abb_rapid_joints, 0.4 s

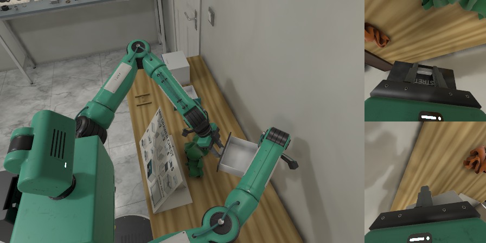R joints 92 -9 -93 37 -86 90 -87, 738 84 235, -1 0 -100, -73 -68 1, 0. L joints 115 54 -123 122 74 -45 -139, 580 195 246, 46 -30 -84, 56 83 1, 39. Torso joints 676. Base. Camera 358 -338 1148, 8 62 -78, 98 -17 -4
T_ROB_R: MoveAbsJ [91.8,-9.2,-92.7,36.5,-86.3,89.8,-87.3], vmax, fine, tool0;
T_ROB_R: g_MoveTo 0.0;
T_ROB_L: MoveAbsJ [115.0,53.9,-122.6,121.7,74.0,-44.9,-139.4], vmax, fine, tool0;
T_ROB_L: g_MoveTo 39.4;
Set_torso [676.3];
Set_base [0.0,0.0,0.0];

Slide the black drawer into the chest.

T_ROB_R: MoveAbsJ [91.8,-9.4,-92.8,36.4,-86.3,89.8,-87.3], vmax, fine, tool0;
T_ROB_R: g_MoveTo 0.5;
T_ROB_L: MoveAbsJ [115.0,54.3,-122.6,121.9,73.8,-44.7,-139.6], vmax, fine, tool0;
T_ROB_L: g_MoveTo 29.5;
Set_base [9.4,50.1,4.7];
